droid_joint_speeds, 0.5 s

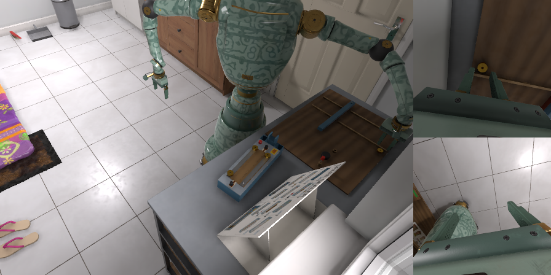R joints -25 86 -49 98 42 -17 88, 103 -523 682, 0 0 -100, -56 -83 0, 110. L joints 51 83 -70 61 120 -77 -36, 345 683 859, 0 0 -100, -55 -84 0, 35. Torso joints 344. Base. Camera 1391 107 1798, -66 -16 -73, -27 96 3

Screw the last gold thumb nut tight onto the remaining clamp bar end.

[0.00, 0.00, 0.00, 0.00, 0.00, 0.00, 0.00, 0.00, -0.05, -0.11, -0.01, -0.11, -0.03, 0.08, -0.05, 0.68, 0.000, 0.000, 0.000, 0.000]
